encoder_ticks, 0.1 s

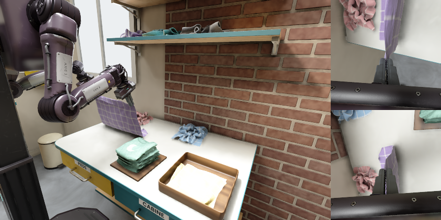R joints -19 12 -9 129 -16 -82 -59, 415 -174 255, 43 1 -90, -90 -1 -43, 2. L joints -16 9 0 128 -51 -82 -33, 412 184 256, 44 0 -90, -90 0 -44, 2. Torso joints 943. Base. Camera -239 -855 530, 78 53 -32, 57 -82 1
1831,2186,1942,3511,1863,1114,1374,2,1863,2149,2043,3500,1469,1112,1674,2,943,0,0,2048

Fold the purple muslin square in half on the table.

1777,2222,1925,3517,1873,1136,1401,2,1808,2203,2022,3508,1486,1144,1712,0,943,0,0,2048
